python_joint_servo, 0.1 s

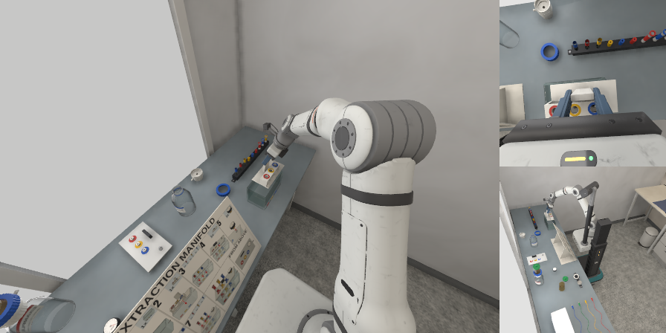R joints -37 32 94 28 44 -72, 511 427 217, -2 39 -92, 100 0 -2, 39. Torso joints 523. Base. Head 33 46. Camera -9 193 755, 59 37 -72, 54 -84 0
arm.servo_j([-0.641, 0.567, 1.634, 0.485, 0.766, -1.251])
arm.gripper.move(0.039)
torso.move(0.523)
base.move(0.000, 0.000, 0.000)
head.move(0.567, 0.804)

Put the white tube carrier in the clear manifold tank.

arm.servo_j([-0.669, 0.541, 1.708, 0.524, 0.719, -1.281])
arm.gripper.move(0.030)
base.move(0.000, 0.000, -0.001)
